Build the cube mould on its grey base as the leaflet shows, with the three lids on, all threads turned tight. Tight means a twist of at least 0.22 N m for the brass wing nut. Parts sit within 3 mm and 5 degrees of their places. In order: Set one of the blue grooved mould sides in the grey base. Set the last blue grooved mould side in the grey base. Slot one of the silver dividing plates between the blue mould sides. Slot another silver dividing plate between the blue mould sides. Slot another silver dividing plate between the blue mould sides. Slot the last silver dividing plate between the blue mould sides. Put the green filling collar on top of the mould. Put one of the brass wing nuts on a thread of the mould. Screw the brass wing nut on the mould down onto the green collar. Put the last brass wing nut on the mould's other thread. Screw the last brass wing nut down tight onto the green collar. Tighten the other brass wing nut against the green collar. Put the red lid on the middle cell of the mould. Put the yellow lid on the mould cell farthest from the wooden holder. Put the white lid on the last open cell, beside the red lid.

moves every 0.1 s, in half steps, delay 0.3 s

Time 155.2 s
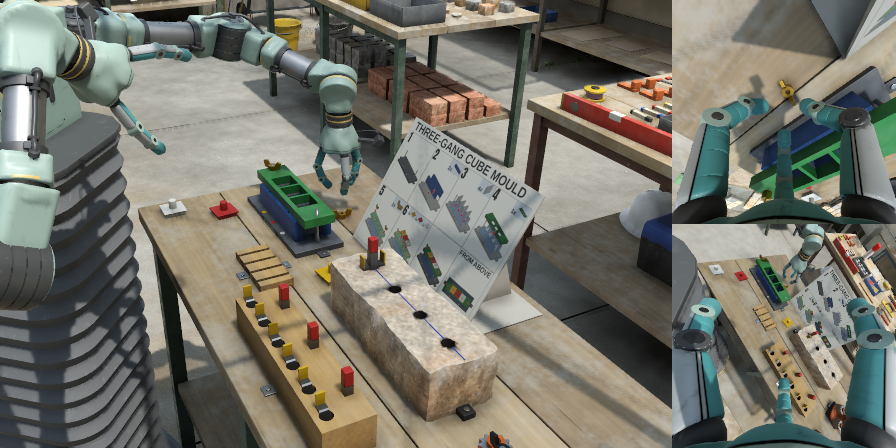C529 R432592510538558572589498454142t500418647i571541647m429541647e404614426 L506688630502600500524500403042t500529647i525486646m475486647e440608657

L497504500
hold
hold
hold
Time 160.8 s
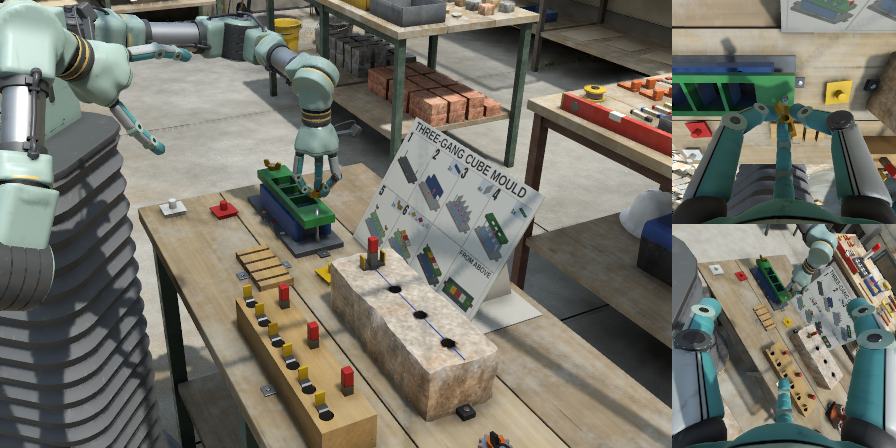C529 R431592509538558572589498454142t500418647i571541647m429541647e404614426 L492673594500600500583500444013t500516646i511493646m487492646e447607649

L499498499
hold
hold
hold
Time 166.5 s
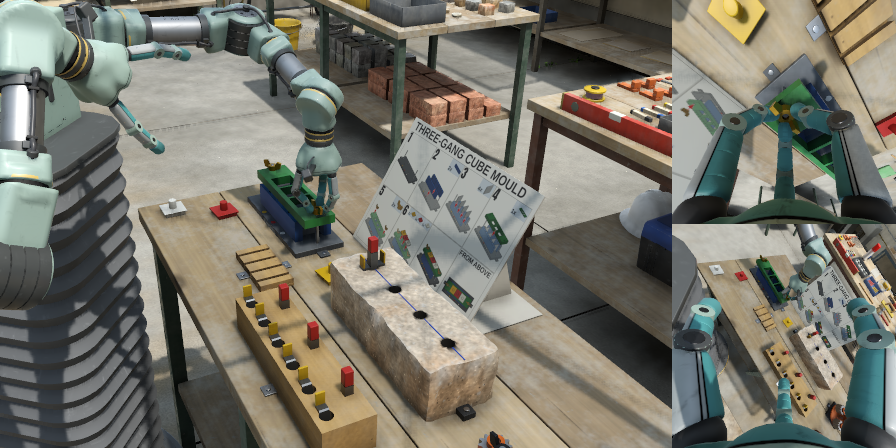C529 R431592510538558572589498454142t500418647i571541647m429541647e404614426 L493682594498600502404499473015t500518647i510491646m486494646e450601644

L499494499t500511499i515494500m490492500
L511494503499500499500t500518499i523489499m482488500
L525494509t500522500i524488500m479487501
L525494517497500497500t500514500i515492500
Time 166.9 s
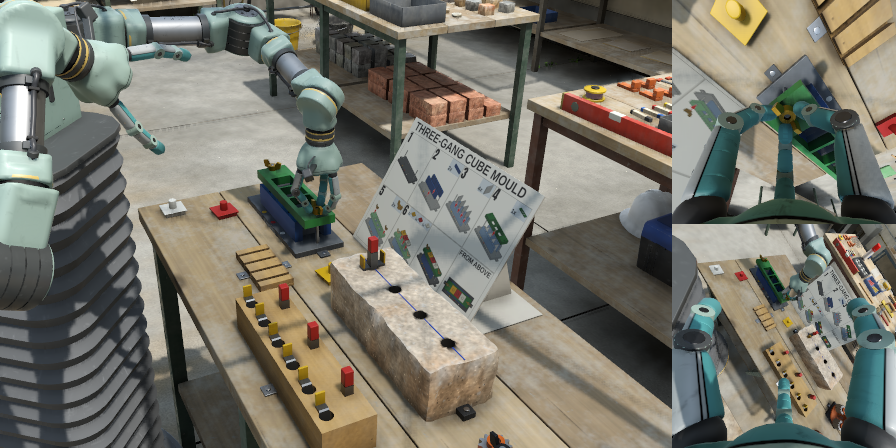C529 R431592509538558572589498454142t500418647i571541647m429541647e404614426 L493682594498600502404499473023t500522647i514490646m483492646e451600644

L514496523t500507500m492495500
L506496530497500497500
L506498533497500497500
L521496533
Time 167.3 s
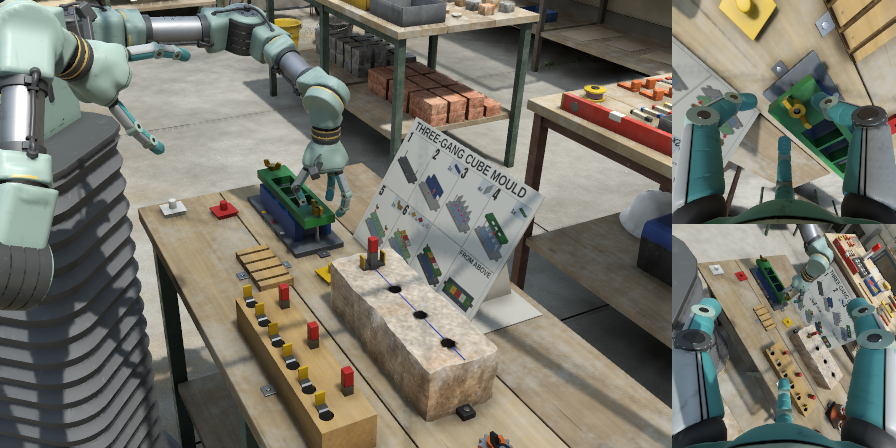C529 R431592509538558572589498454142t500418647i571541647m429541647e404614426 L497681595499600501404499473071t500544647i537478646m463479647e451600643

L532498530
L545496515
L550498500
L547498480t500497500
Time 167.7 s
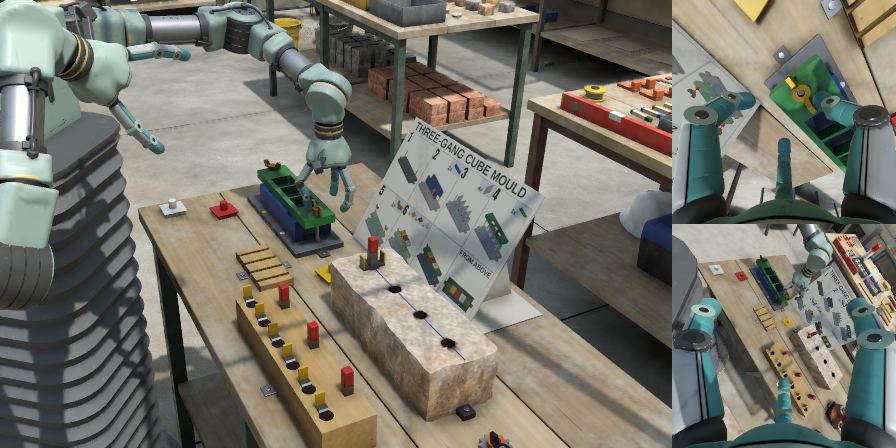C529 R431592510538558572589498454142t500418647i571541647m429541647e404614426 L499681601500600500404500473074t500546647i538478646m461478646e449600647

L536498463t500496500
L517496451t500495500
L497496445
L474496450
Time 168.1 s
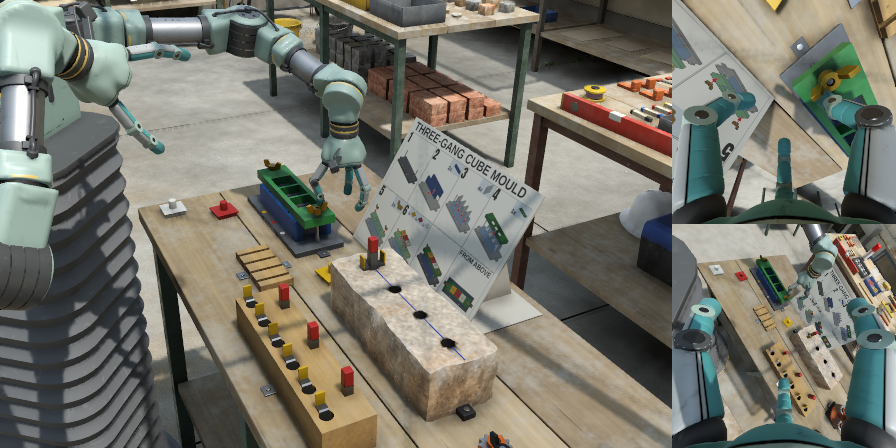C529 R431592510538558572589498454142t500418647i571541647m429541647e404614426 L507681601500600500404500473075t500547647i538478646m461478646e452601642

L460496461
L448498481t500502500
L445498500
L450498523t500504500
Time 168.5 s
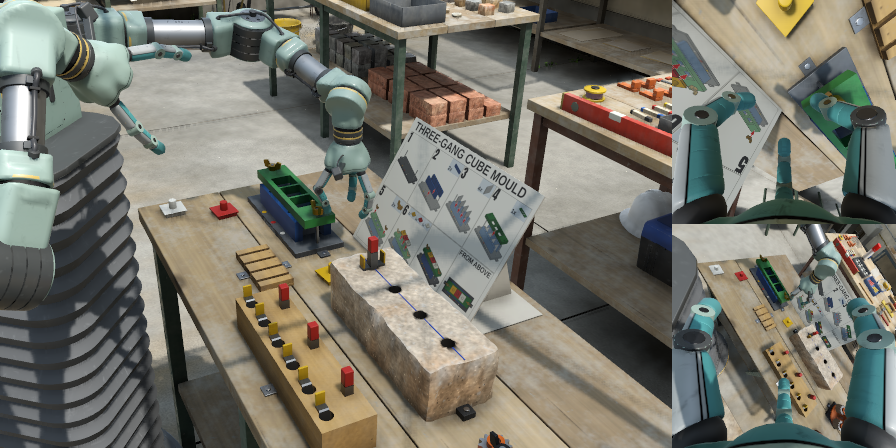C529 R431592509538558572589498454142t500418647i571541647m429541647e404614426 L507681592500600500404500473071t500541647i538478646m461478646e455601636

L460498539
L478498549t500504500
L498498552t500504500
L520498547
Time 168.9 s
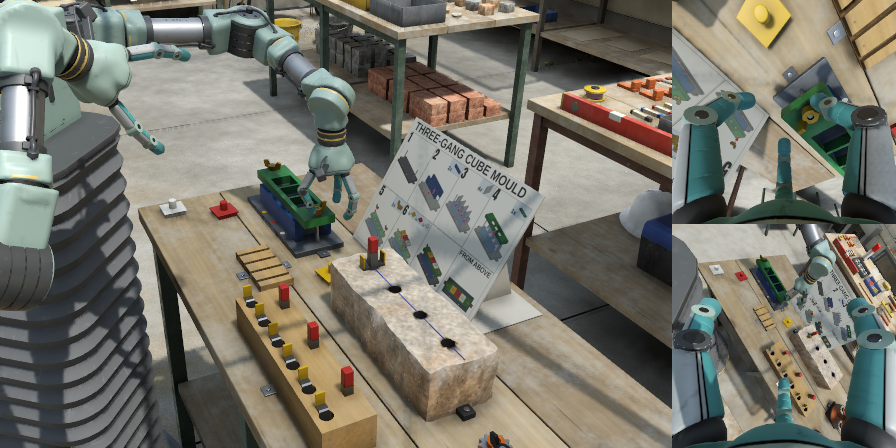C529 R431592509538558572589498454142t500418647i571541647m429541647e404614426 L499681592500600500404500473072t500542646i538478646m461478646e453601640

L536498537
L545498518t500499500
L550498500t500497500
L546498478t500496500
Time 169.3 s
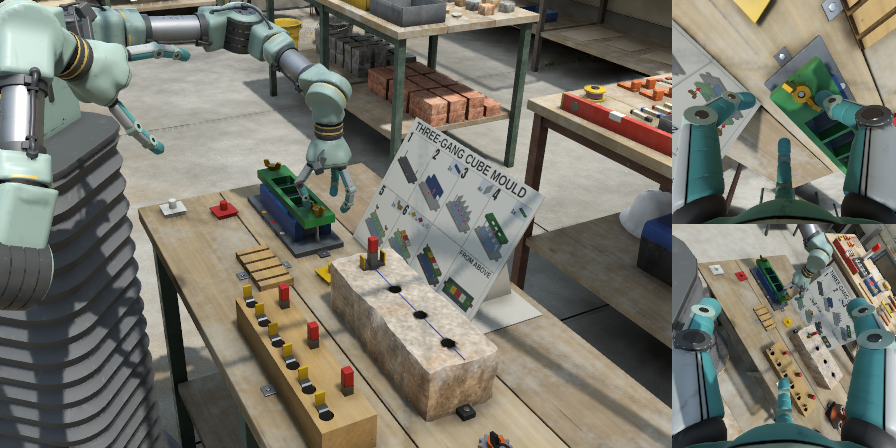C529 R431592509538558572589498454142t500418647i571541647m429541647e404614426 L499681600500600500404500472076t500548646i538478646m461478646e449600646

L536498463t500495500
L517496451t500494500
L497496445t500495500
L473496449
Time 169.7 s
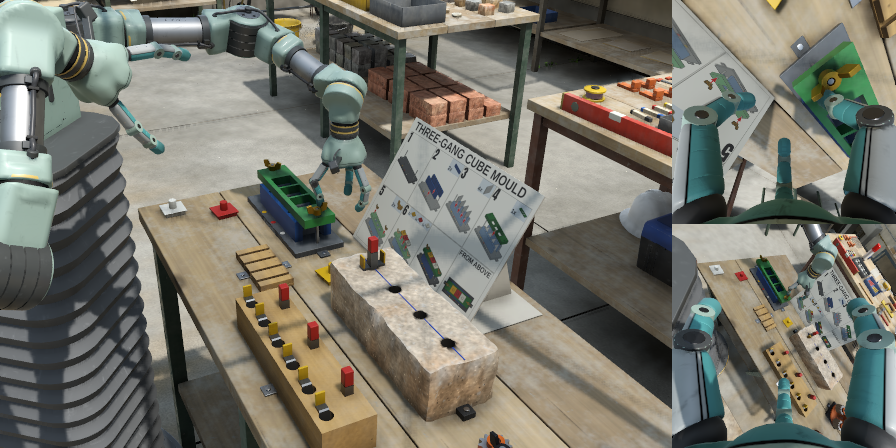C529 R431592510538558572589498454142t500418647i571541647m429541647e404614426 L507682601500600500404500473076t500548647i538478646m461478646e452601642

L458496460
L448498481t500502500
L445498500t500503500
L450498523t500504500
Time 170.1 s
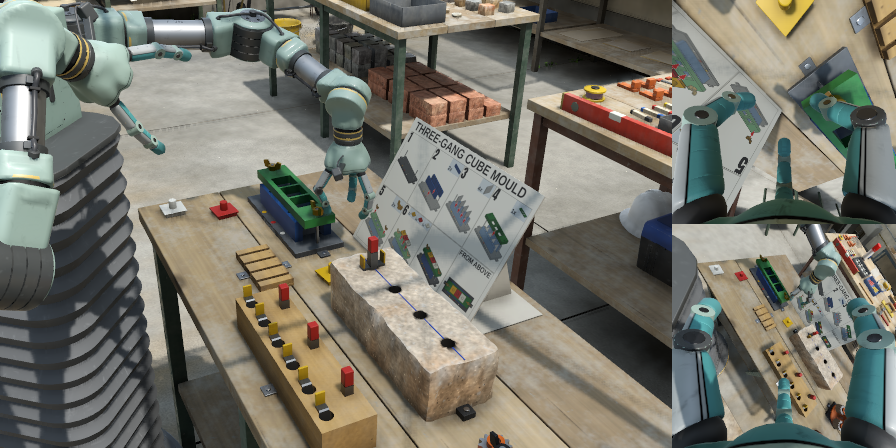C529 R431592509538558572589498454142t500418647i571541647m429541647e404614426 L507682592500600500404500473071t500541647i538478646m461478646e455601636

L460498539t500504500
L479498551t500504500
L498498552t500504500
L520498547
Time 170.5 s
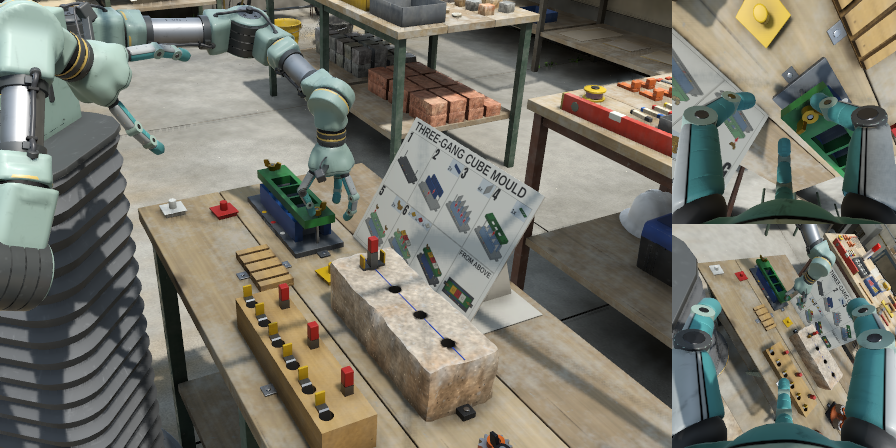C529 R431592509538558572589498454142t500418647i571541647m429541647e404614426 L499682592500600500404500473072t500542646i538478646m461478646e453601640

L536498537
L546498516
L551498498t500497500
L544496477
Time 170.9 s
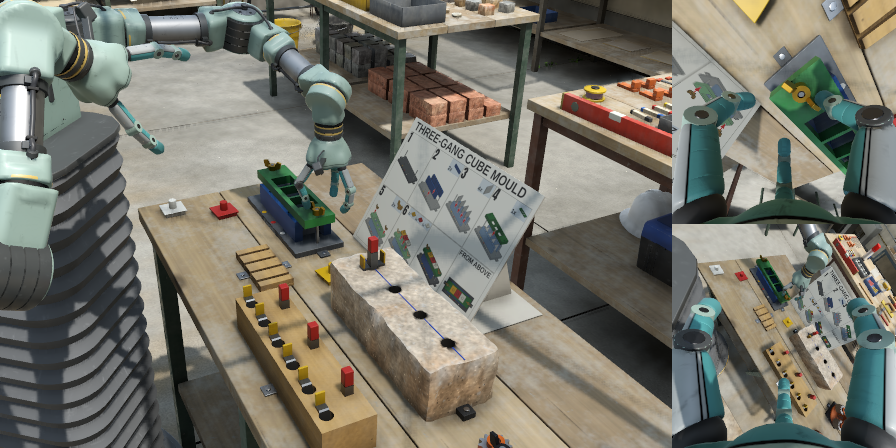C529 R431592509538558572589498454142t500418647i571541647m429541647e404614426 L499682601500600500404500472076t500548646i538478646m461478646e449600646

L535496461t500495500
L515496449t500494500
L497498445
L474498450t500498500
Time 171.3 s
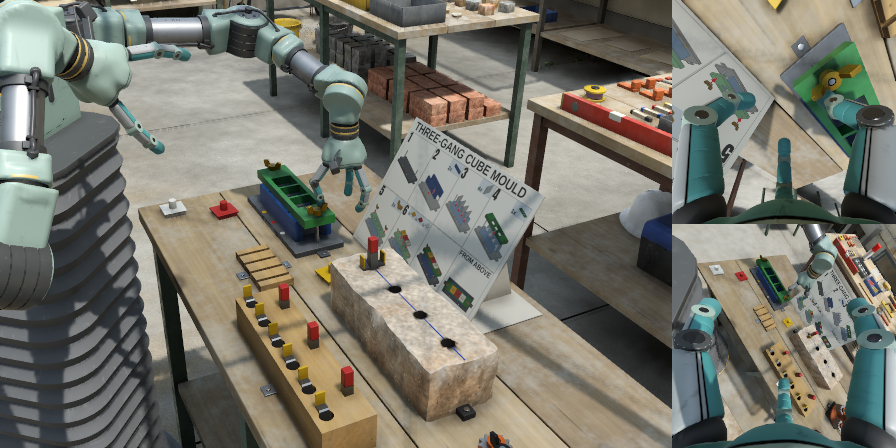C529 R431592510538558572589498454142t500418647i571541647m429541647e404614426 L507682601500600500404500473076t500548647i538478646m461478646e452601641

L457498461
L447496482
L443498502t500502500
L450498523t500503501
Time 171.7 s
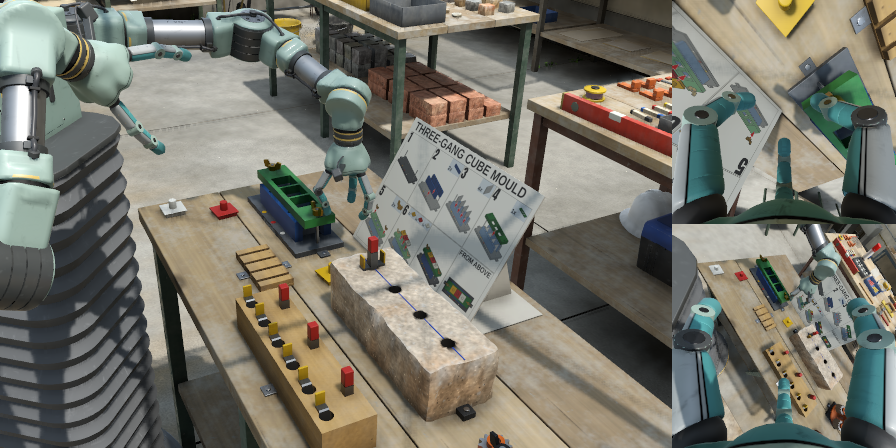C529 R431592509538558572589498454142t500418647i571541647m429541647e404614426 L507682592500600500404500473072t500542646i538478646m461478646e455601636

L462498539t500504501
L482498551t500505501
L500498552
L520498547t500503500
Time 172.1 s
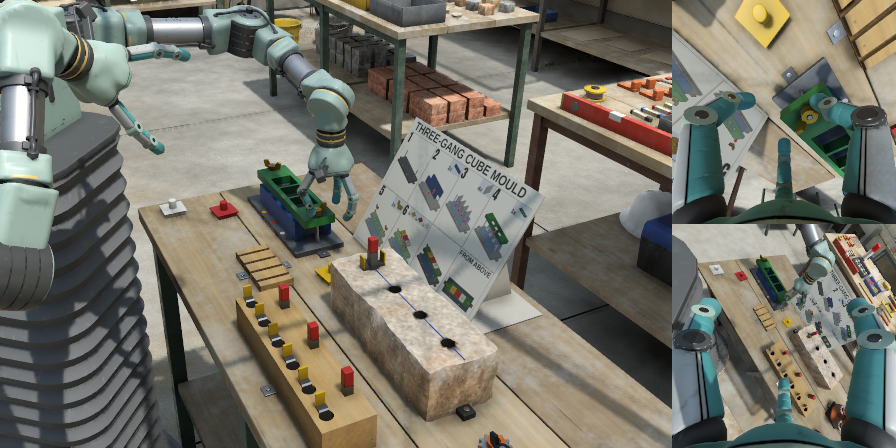C529 R431592509538558572589498454142t500418647i571541647m429541647e404614426 L499682592500600500404500473072t500542647i538478646m461478646e453601640

L535498536
L546498516
L550498497t500497499
L544496477t500496499
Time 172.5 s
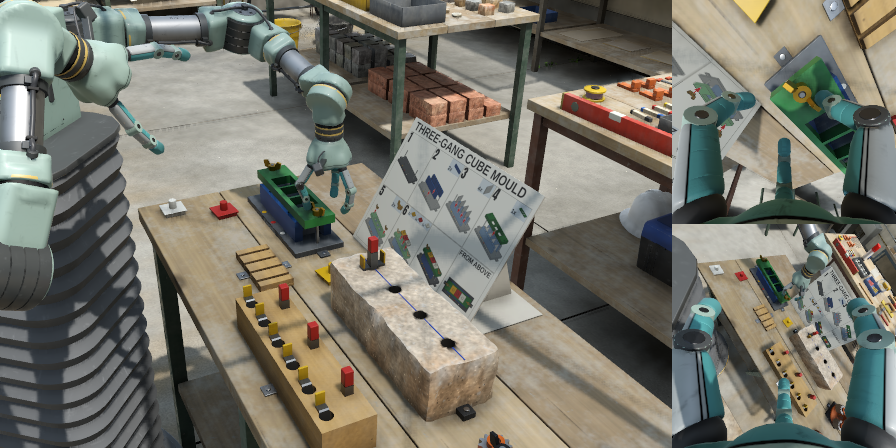C529 R431592509538558572589498454142t500418647i571541647m429541647e404614426 L499682601500600500404500472076t500548647i538478646m461478646e449600646

L535496461t500494499
L514496448t500494499
L497496445
L480498453t500498500
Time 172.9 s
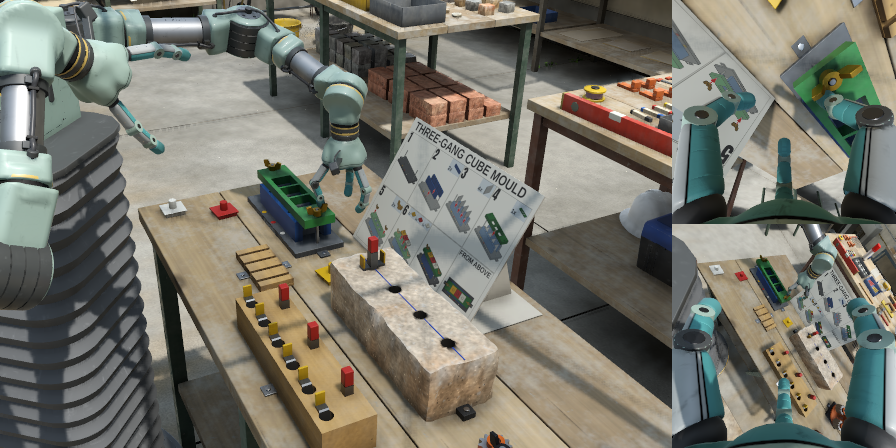C529 R431592510538558572589498454142t500418647i571541647m429541647e404614426 L507682601500600500404500473076t500548647i538478646m461478646e452601641

L475496466t500500501
L482488484t500502501
L494480497
Lt500504500
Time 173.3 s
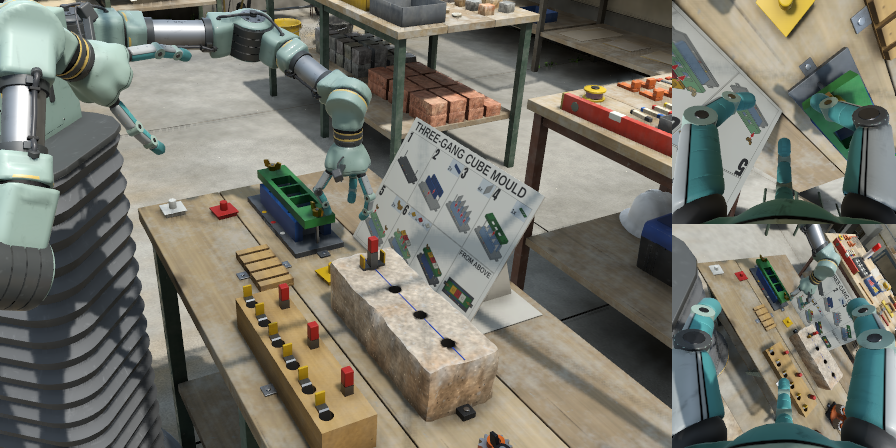C529 R431592509538558572589498454142t500418647i571541647m429541647e404614426 L507682592500600500404500473071t500541646i538478646m461478646e455601635

L503488503t500503500
hold
hold
hold
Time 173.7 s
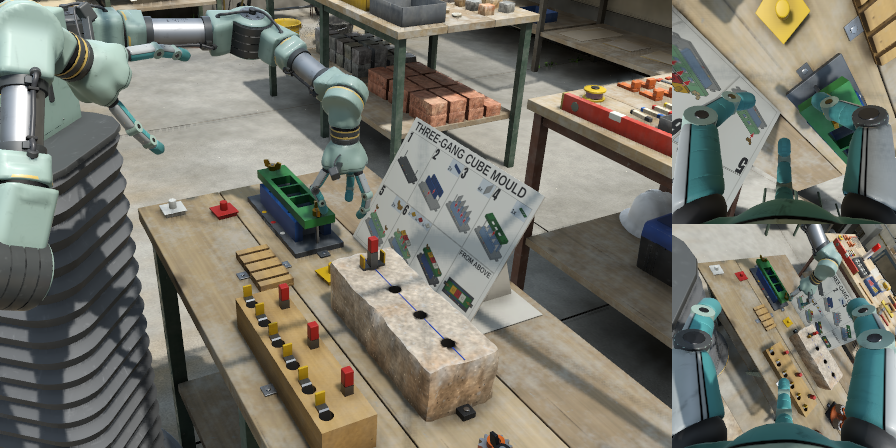C529 R431592509538558572589498454142t500418647i571541647m429541647e404614426 L507680591500600500404500473073t500544646i538478646m461478646e455600636

L497482500t500496500i497502500m504502500
L494468500500498500500t500488500i490506500m511506500
L493462501500490500500t500488500
L490468501500478500500t500489500i490506500m510506500
L487476501500458500500t500497499i496503499m505502499e497502506
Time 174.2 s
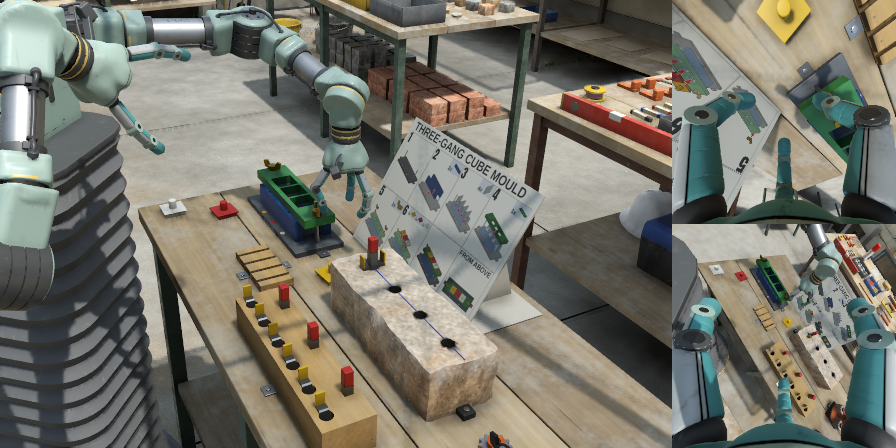C529 R431592509538558572589498454142t500418647i571541647m429541647e404614426 L507680591500600500404500473073t500544646i538478646m461478646e455600636

L484482501500440500500t500490497i487508496m513507496
L483486502500420500500t500499500i499501500m502501500
L483486502500406500500t500492498i491505497m509506497
L482486501500398500500t500502502i504498502m496498502
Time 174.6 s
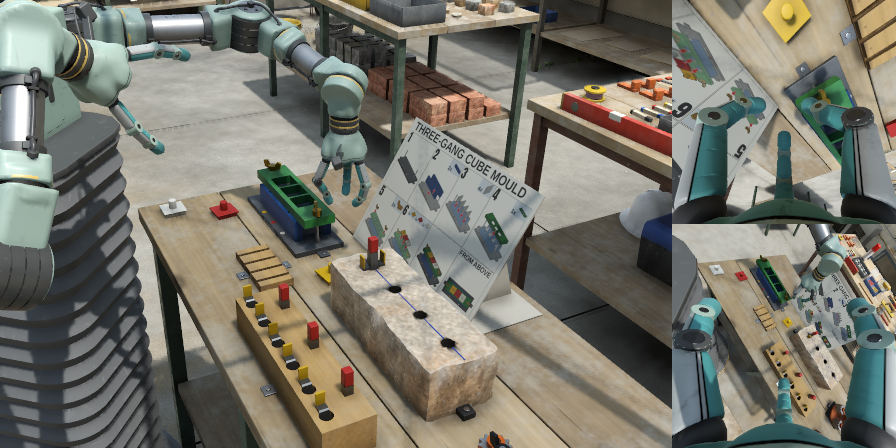C529 R431592509538558572589498454142t500418647i571541647m429541647e404614426 L506674591500600500407500463047t500531646i527484646m473485646e454597637

L482488501500396500500i503498502
L484490501501394499500
L484490501500394500500
L484490501500394500500
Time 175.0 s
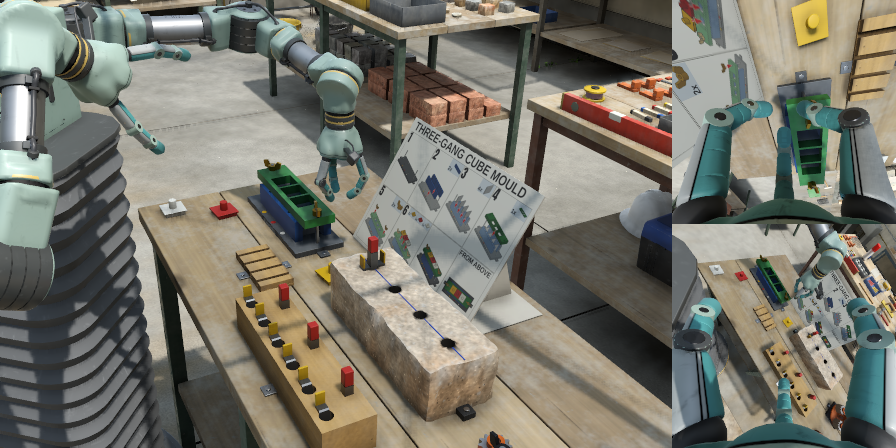C529 R431592510538558572589498454142t500418647i571541647m429541647e404614426 L503672592500600500437500422032t500525645i520488644m480489644e453598640

L484490501500394500500
L486492503500394500500
L484492501500392500500
L486492503500392500500
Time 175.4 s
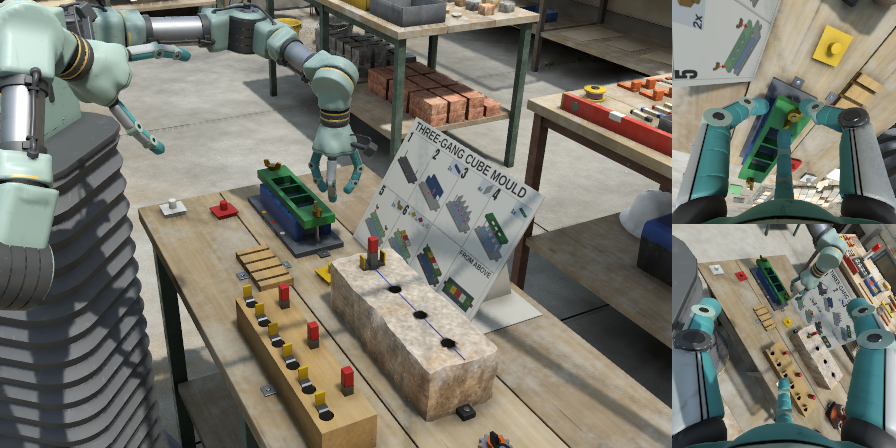C529 R431592509538558572589498454142t500418647i571541647m429541647e404614426 L501671592500600500493500400041t500528647i525486647m475486647e452600642

L484492501500392500500
L483492502500394500500
L482492501500394500500
L482492501500396500500
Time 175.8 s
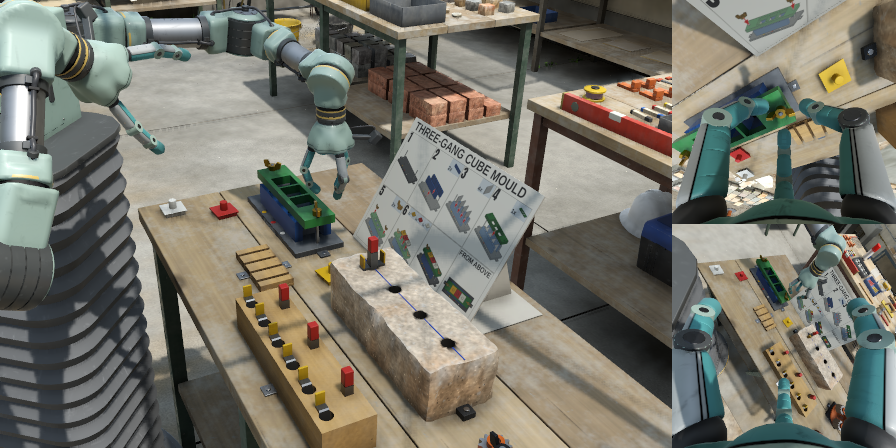C529 R431592510538558572589498454142t500418647i571541647m429541647e404614426 L499670592500600500553500415041t500528647i525486647m475486647e451602644

L480494502500398500500
L480494502500408500500
L480494502500418500500
L482496501500436500500
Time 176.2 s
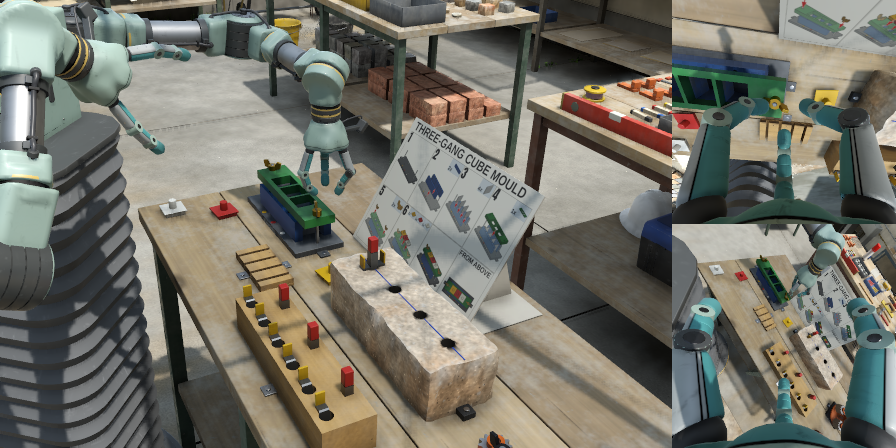C529 R431592510538558572589498454142t500418647i571541647m429541647e404614426 L496669593500600500592500461041t500528647i525486647m475486647e449604646

L482502501500450500500
L484514501500470500500
L490524501500484500500
L494524500
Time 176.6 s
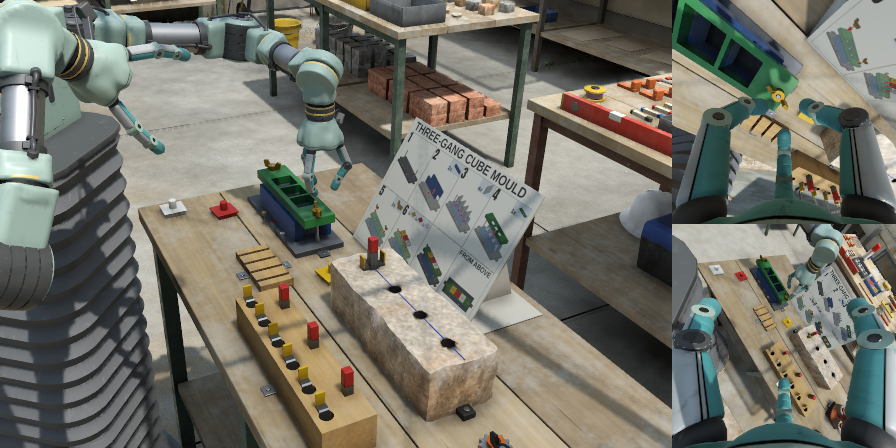C529 R431592510538558572589498454142t500418647i571541647m429541647e404614426 L494669593500600499599500510041t500528647i525486647m475486647e448606647

hold
L499504499
hold
hold
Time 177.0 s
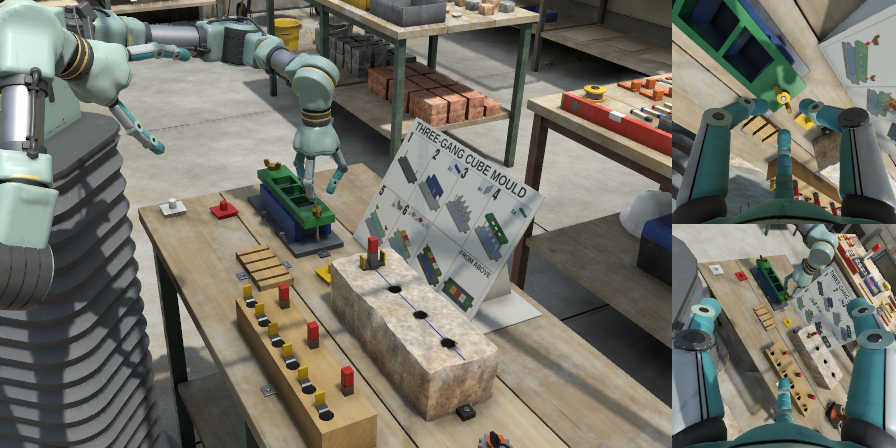C529 R431592510538558572589498454142t500418647i571541647m429541647e404614426 L492672593500600500597500524041t500528647i525486647m475486647e447609648

hold
L497506503500504500500
L497516506500508500500
L497526506500512500500
L497530506500512500500
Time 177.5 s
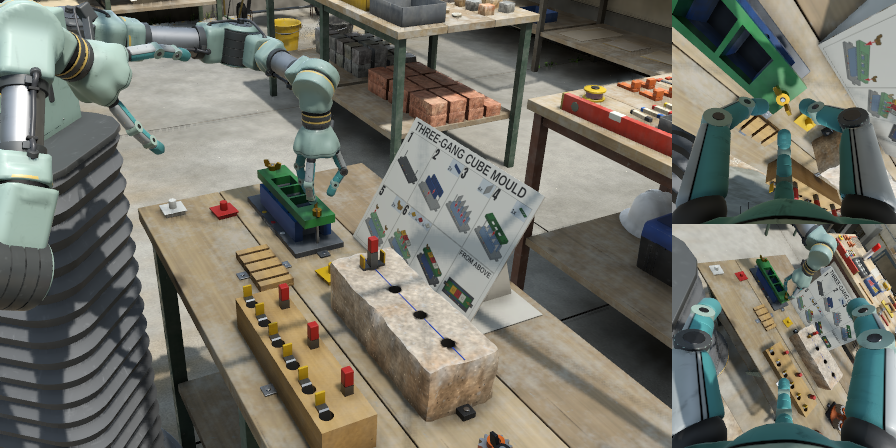C529 R431592510538558572589498454142t500418647i571541647m429541647e404614426 L492673593500600499597500524041t500528647i525486647m475486647e447610648

L497532503
L497532503
L497528500
L497520500
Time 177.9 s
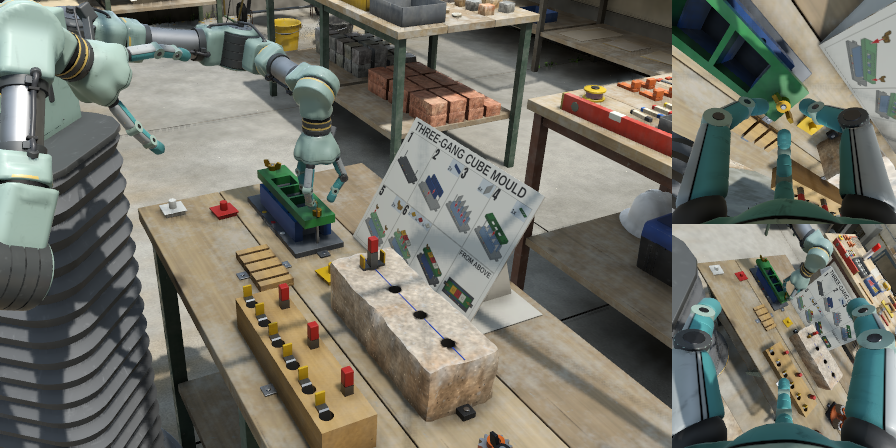C529 R431592510538558572589498454142t500418647i571541647m429541647e404614426 L492678594500600499598500518041t500528647i525486647m475486647e446611648

L499512499
hold
hold
hold
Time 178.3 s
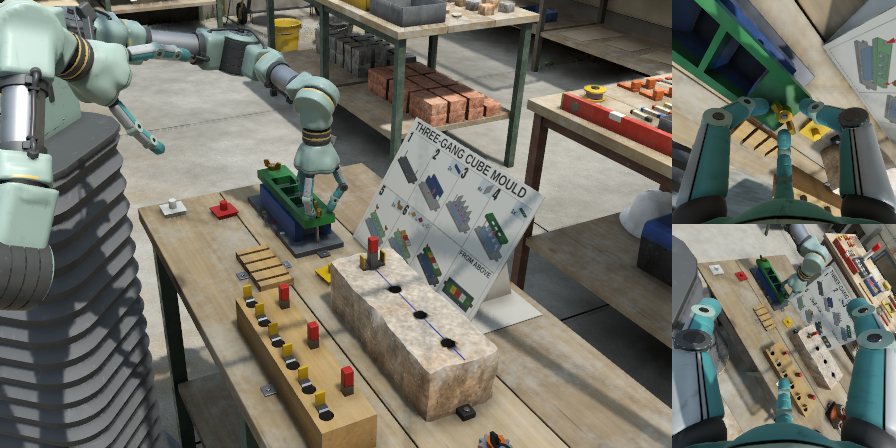C529 R431592510538558572589498454142t500418647i571541647m429541647e404614426 L492683594500600499599500517041t500528647i525486647m475486647e446614648

Lt500495500i496502500m504502500
Li496503500
Lt500494500i496503500m504502500
Lt500494500i495503500m504502500
Lt500495500i495502500m504502500
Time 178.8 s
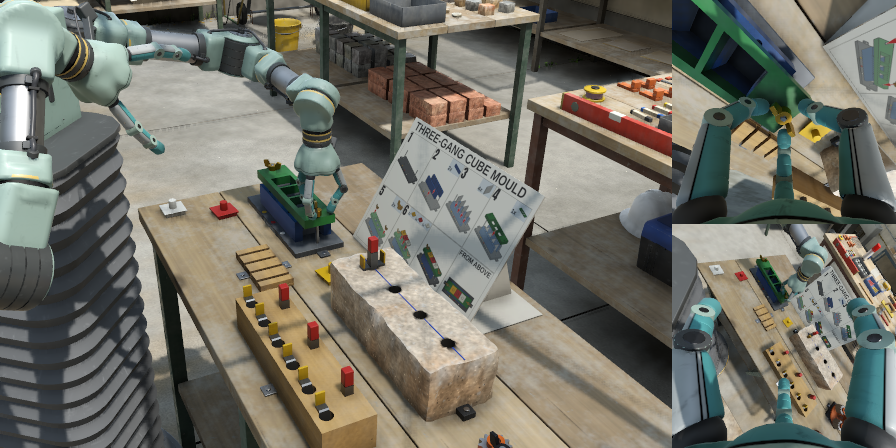C529 R431592510538558572589498454142t500418647i571541647m429541647e404614426 L492683594500600499599500517037t500526647i523487647m477487647e446614648

L497496500t500494500i495503500m504502500
Lt500495500i495503500m504503500
Lt500495500i495504500m505503500
Lt500499499i494504499m500500499
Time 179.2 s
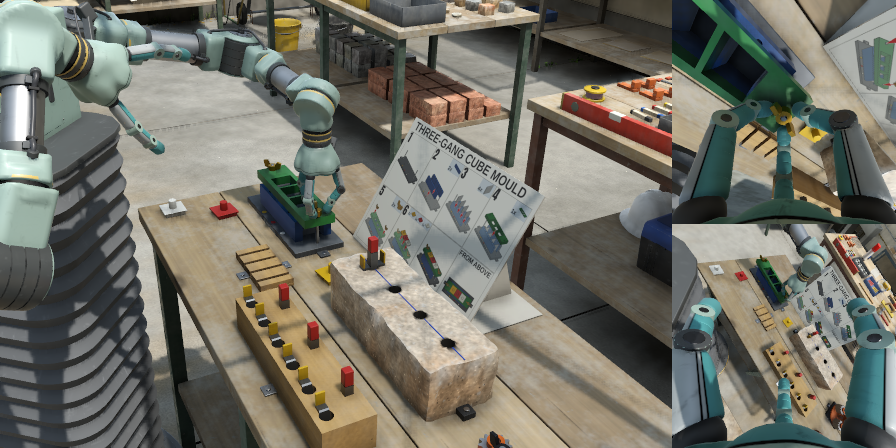C529 R431592510538558572589498454142t500418647i571541647m429541647e404614426 L492683594500600499599500517026t500519647i518489647m481489647e446614648

Lt500500499i493505499m500500499
hold
Li493506499
Li493506498
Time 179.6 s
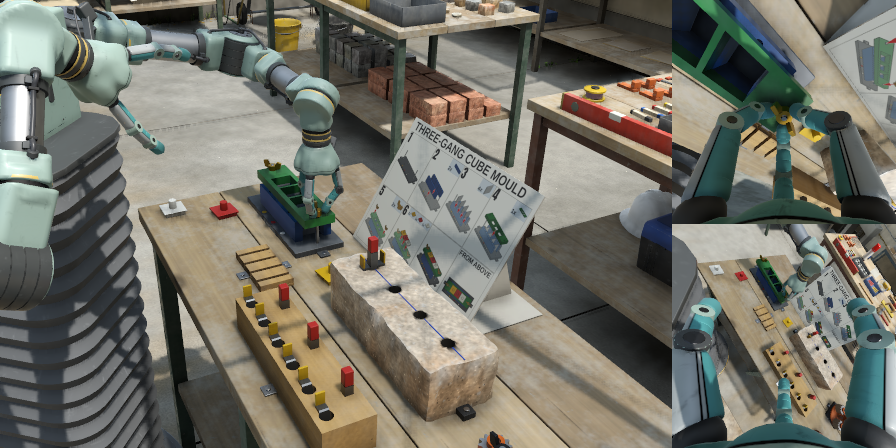C529 R431592510538558572589498454142t500418647i571541647m429541647e404614426 L492683594500600499599500517020t500516647i515490648m483489647e446614648

Li492507498
Lt500493497i489509493m507505497
Lt500482490i475517481m521513487
Lt500472482i465523466m532519475
Lt500471481i463524463m533520472
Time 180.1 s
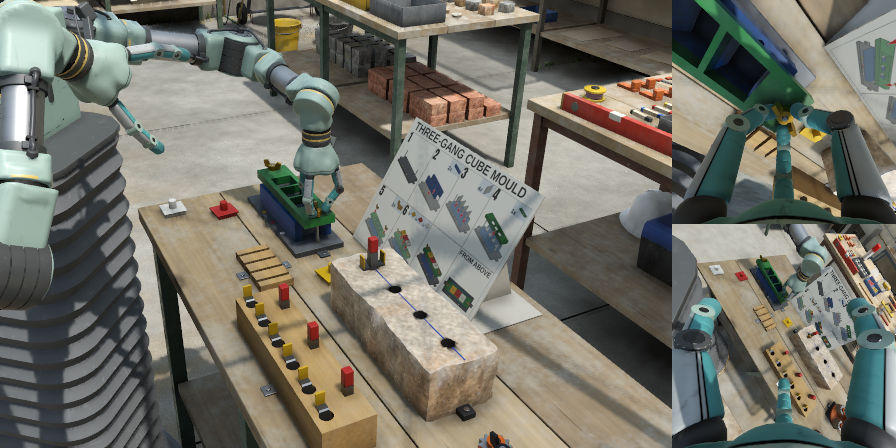C529 R431592510538558572589498454142t500418647i571541647m429541647e404614426 L492683595500600500598500517018t500517647i511491649m483490646e446614648

L500496497501504499500
L500494497501524499500i464523465
L500494494501548499500
L500494494499576499500
